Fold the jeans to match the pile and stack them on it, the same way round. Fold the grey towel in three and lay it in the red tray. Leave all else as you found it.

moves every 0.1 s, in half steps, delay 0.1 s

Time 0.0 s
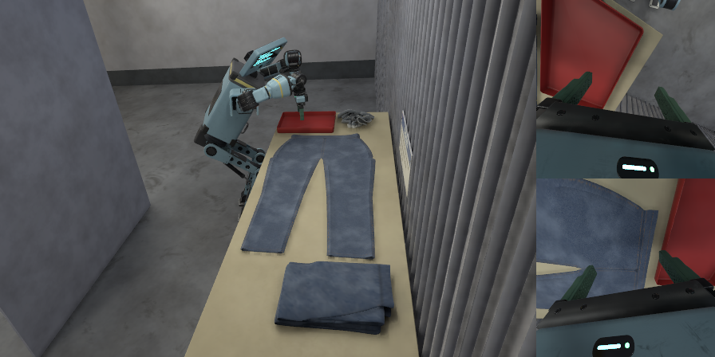C533 R522737776500600500495500600110e451697748 L518734870499600500494500600110e511713939

hold
E490493
E465475
E434453
E413438
E413438
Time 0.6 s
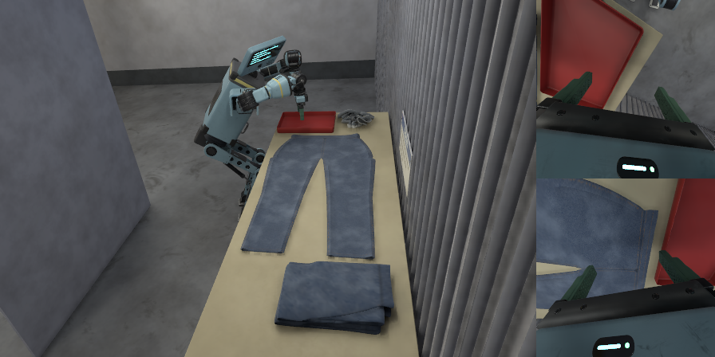C533 R522737776500600500495500600110e451697748 L518734870499600500494500600110e511713939

E434454
hold
hold
hold
hold
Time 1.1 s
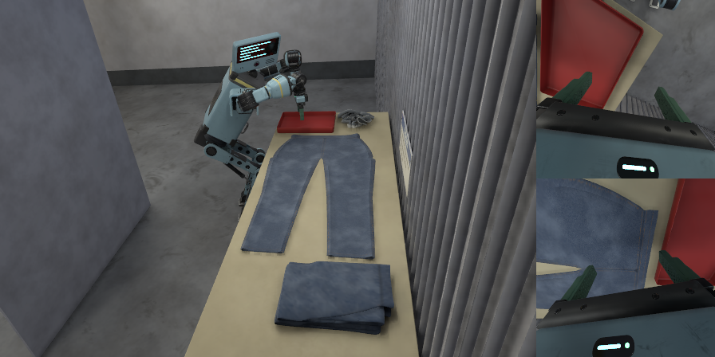C533 R522737776500600500495500600110e451697748 L518734870499600500494500600110e511713939

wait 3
E503510
E508535
E515567
E520595
E523607
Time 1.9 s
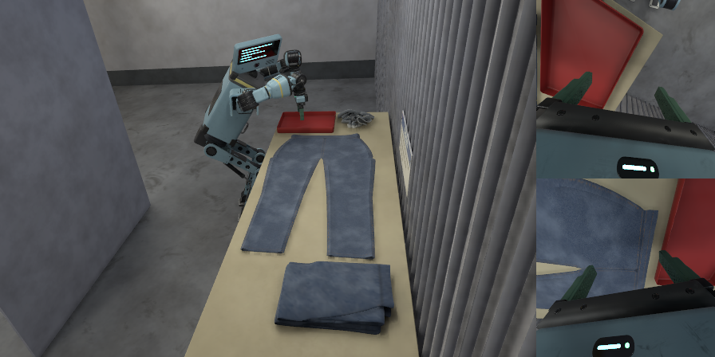C533 R522737776500600500495500600110e451697748 L518734870499600500494500600110e511713939

E521599
E516573
hold
hold
hold
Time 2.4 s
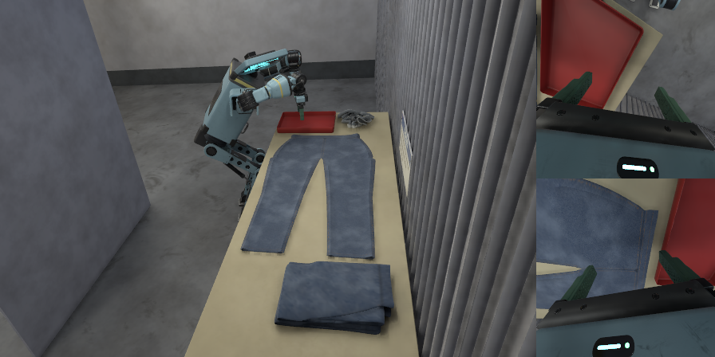C533 R522737776500600500495500600110e451697748 L518734870499600500494500600110e511713939

hold
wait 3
B500499500
B500496498
B499492496
B498488494
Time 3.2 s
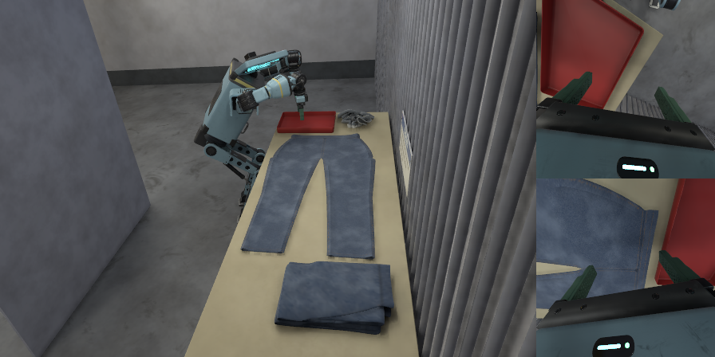C533 R521737775500600500495500600110e451697747 L518734869499600500494500600110e511713938

B498484492
B498480491
B498476489
B497474488
B497471486
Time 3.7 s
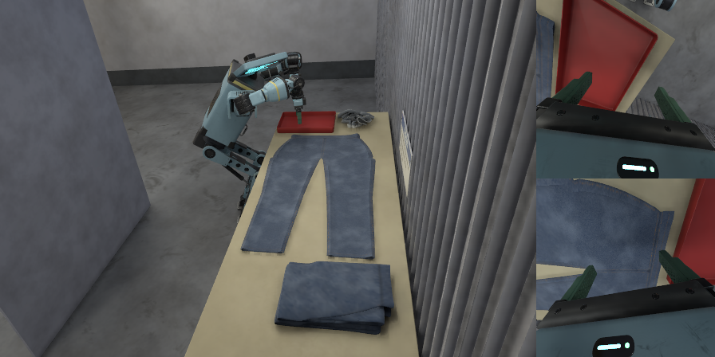C533 R517737762500600500499500600110e446697736 L517734856499600500497500600110e512713926

B496468485
B496466484
B496465483
B496464483
B496463482
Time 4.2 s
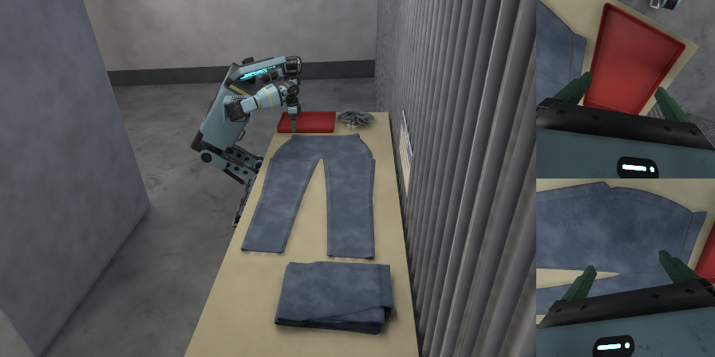C533 R509737738500600500505500600110e436697717 L514734832499600500503500600110e513713902

B496463482
B495463482
B495463483
B496464484
B496466484
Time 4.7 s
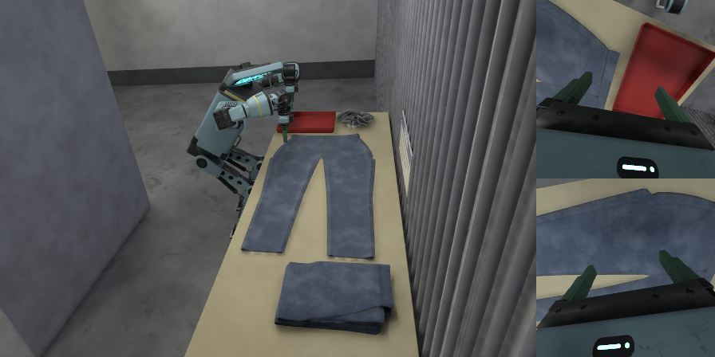C533 R497737711500600500511500599110e423697695 L508734805499600500510500600110e512713874

B497469485
B497471486
B497473487
B497476488
B498479490
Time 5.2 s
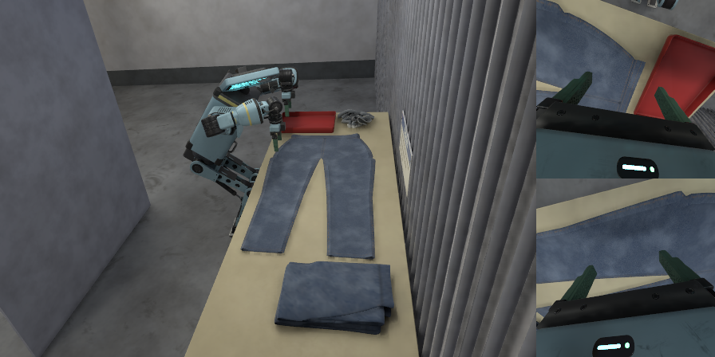C533 R486737689500600500517500599110e411697677 L503734782499600500515500599110e510713851

B498483492
B499487494
B499492496
B499496498
hold
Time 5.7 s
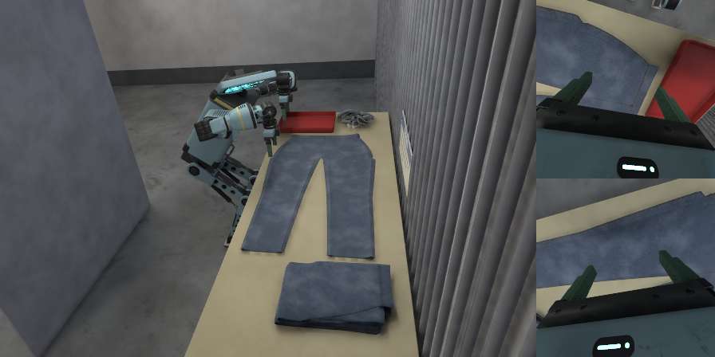C533 R480737678500600500520500598110e404697669 L499734771500600500518500598110e509713840

B500499500
B501497500
B501495500
B500494500
B500493500
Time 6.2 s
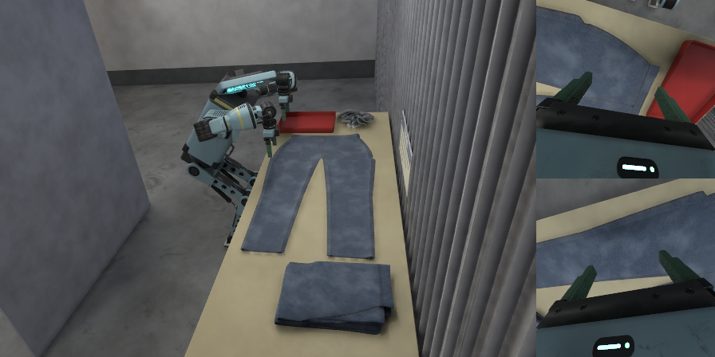C533 R479737677500600500520500598110e404697667 L499734770499600500518500598110e509713839

B500491500
B500490500
B500489500
B500487500
B501486500
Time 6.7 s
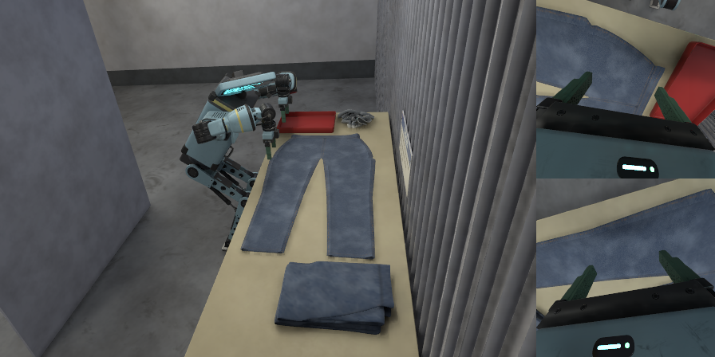C533 R478737672500600500520500598110e403697662 L498734765499600500518500598110e508713834

B501485500
B501483500
B500482500
B500481500
B500479500
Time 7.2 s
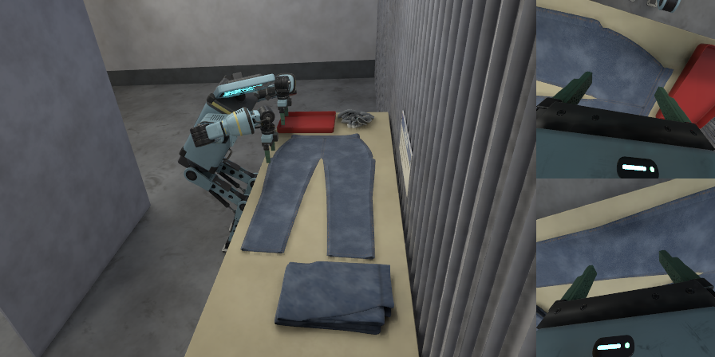C533 R477737664500600500520500598110e402697654 L497734756499600500518500598110e507713825

B501478500
B501477500
B501476500
B501475500
B501474500
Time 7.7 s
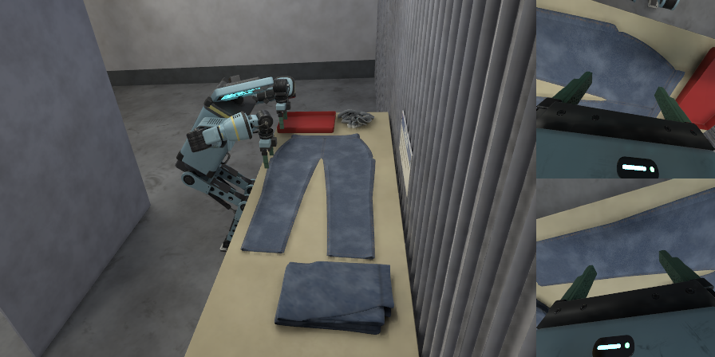C533 R475737652500600500520500598110e400697642 L495734744499600500518500598110e505713813

B501472500
B501471500
B500470500
B500470500
B501469500
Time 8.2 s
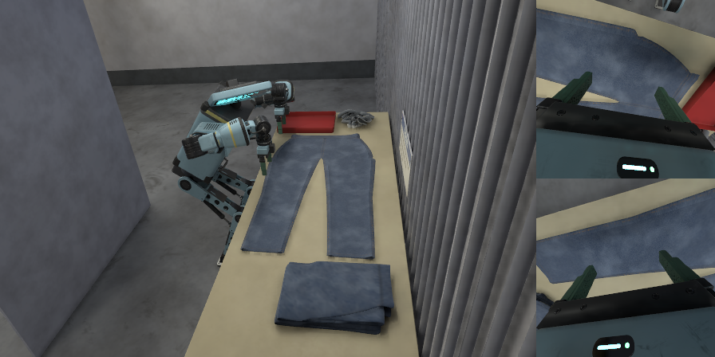C533 R473737636500600500520500598110e397697626 L492734728499600500518500598110e502713798

B501467500
B501467500
B501466500
B501465500
B501464500
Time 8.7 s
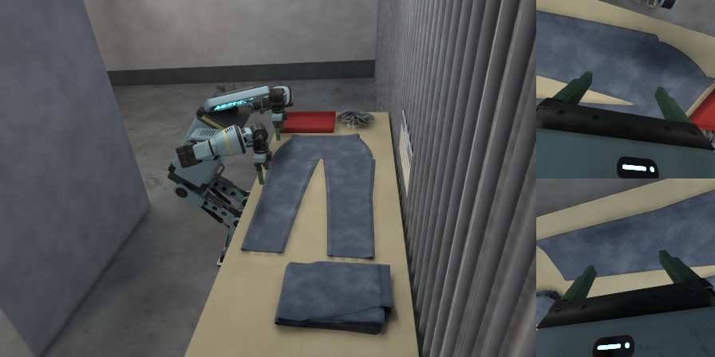C533 R470737618500600500520500598110e394697609 L489734711499600500518500598110e499713780

B501464500
B501463500
B501463500
B501462500
B502461500
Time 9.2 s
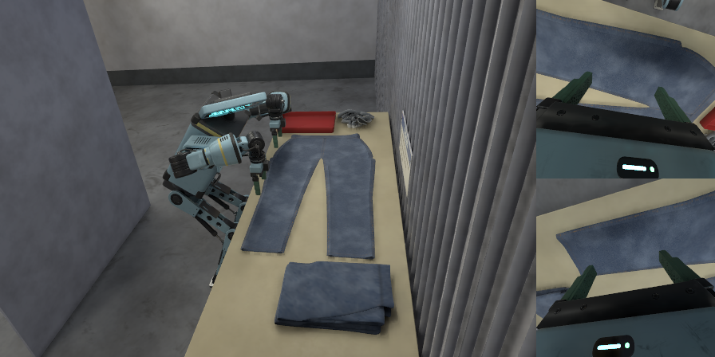C533 R466737599500600500520500598110e391697589 L486734691499600500518500598110e496713760

B502461500
B501461500
B501461500
B501460500
B501460500
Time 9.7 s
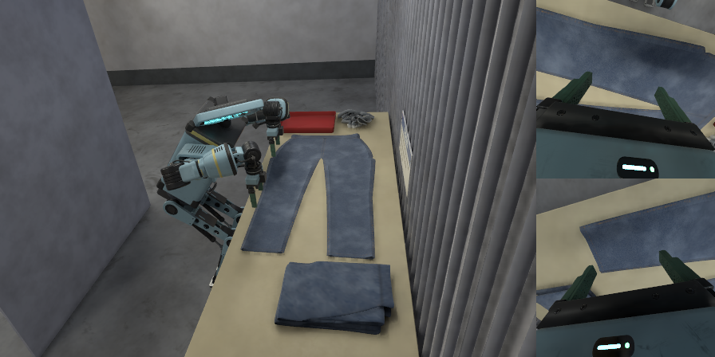C533 R463737577500600500520500598110e388697567 L483734669499600500518500598110e492713739

B501459500
B501459500
B501459500
B501460500
B501460500
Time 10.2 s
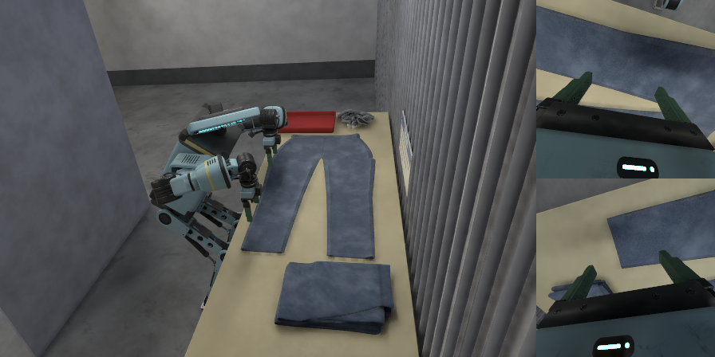C533 R459737555500600500520500598110e384697545 L479734647499600500518500598110e489713716

B501460500
B502459500
B502459500
B501460500
B501460500
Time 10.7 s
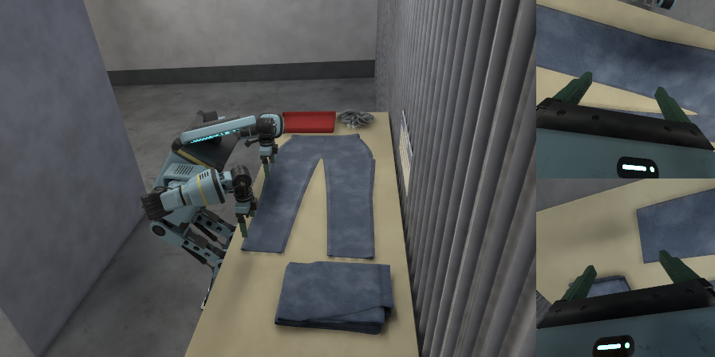C533 R456737533500600500520500598110e380697523 L476734625499600500518500598110e485713694

B501460500
B501461500
B501462500
B501462500
B501462500
